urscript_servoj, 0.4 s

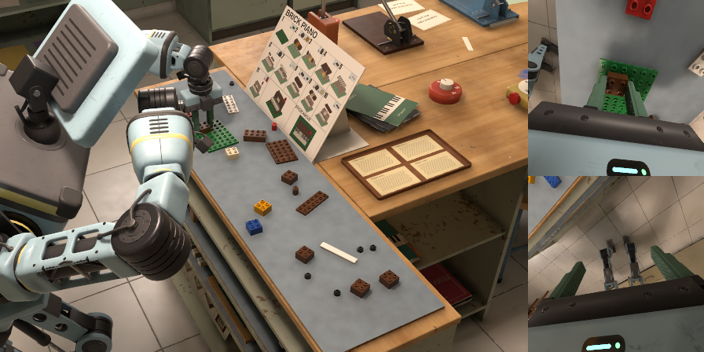R joints 146 22 -81 113 119 -97 94, 364 -44 1070, 0 0 -100, 0 -100 0, 110. L joints 126 86 -104 102 89 -82 -49, 426 529 835, 0 0 -100, 91 42 0, 31. Torso joints 359. Base. Camera 477 -1140 1993, 6 77 -63, 100 -8 0
servoj([2.5406, 0.3843, -1.4218, 1.9713, 2.0699, -1.6858, 1.6491]) # right
rq_move(0) # right
servoj([2.1967, 1.5023, -1.8066, 1.7776, 1.5448, -1.4285, -0.8630]) # left
rq_move(184) # left
set_torso([0.359])
set_base([0.000, 0.000, 0.0000])

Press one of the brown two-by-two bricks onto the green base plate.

servoj([2.1942, 1.5044, -1.8085, 1.7786, 1.5444, -1.4248, -0.8642]) # left
rq_move(254) # left
set_base([0.000, 0.000, 0.0001])
